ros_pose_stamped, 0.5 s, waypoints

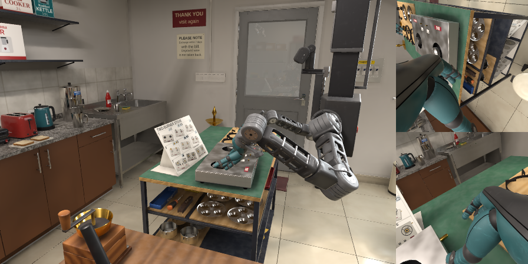R 577 -189 1015, 48 60 -64, 78 -63 0, 45, tips 15 6 125, 15 88 125, 6 44 74, -10 40 66. L 347 644 1106, 71 29 -64, -3 92 38, 96, tips 15 12 123, 21 -106 124, 4 -106 125, -13 -107 122. Base. Camera -50 1511 1496, 48 -84 -26, -87 -50 0
right_pose: {position: {x: 0.5774, y: -0.1887, z: 1.0154}, orientation: {x: -0.818, y: -0.391, z: -0.381, w: 0.182}}
right_gripper: {position: 0.0451}
right_thumb: {thumb_x: 0.0150, thumb_y: 0.0055, thumb_z: 0.1245}
right_index: {index_x: 0.0152, index_y: 0.0877, index_z: 0.1254}
right_middle: {middle_x: 0.0062, middle_y: 0.0435, middle_z: 0.0739}
right_ring: {ring_x: -0.0099, ring_y: 0.0403, ring_z: 0.0656}
left_pose: {position: {x: 0.3472, y: 0.6438, z: 1.1063}, orientation: {x: 0.063, y: 0.904, z: 0.185, w: 0.380}}
left_gripper: {position: 0.0960}
left_thumb: {thumb_x: 0.0151, thumb_y: 0.0120, thumb_z: 0.1231}
left_index: {index_x: 0.0211, index_y: -0.1057, index_z: 0.1242}
left_middle: {middle_x: 0.0040, middle_y: -0.1062, middle_z: 0.1253}
left_ring: {ring_x: -0.0126, ring_y: -0.1069, ring_z: 0.1215}
base: {forward: 0.0000, left: 0.0000, turn_left: 0.000}

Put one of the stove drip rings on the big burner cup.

right_pose: {position: {x: 0.5767, y: -0.1903, z: 1.0152}, orientation: {x: -0.818, y: -0.391, z: -0.381, w: 0.181}}
right_gripper: {position: 0.0448}
right_thumb: {thumb_x: 0.0149, thumb_y: 0.0052, thumb_z: 0.1245}
right_index: {index_x: 0.0153, index_y: 0.0878, index_z: 0.1254}
right_middle: {middle_x: 0.0062, middle_y: 0.0436, middle_z: 0.0740}
right_ring: {ring_x: -0.0099, ring_y: 0.0399, ring_z: 0.0653}
left_pose: {position: {x: 0.3463, y: 0.6422, z: 1.1056}, orientation: {x: 0.063, y: 0.904, z: 0.185, w: 0.381}}
base: {forward: -0.0044, left: 0.0276, turn_left: -0.074}
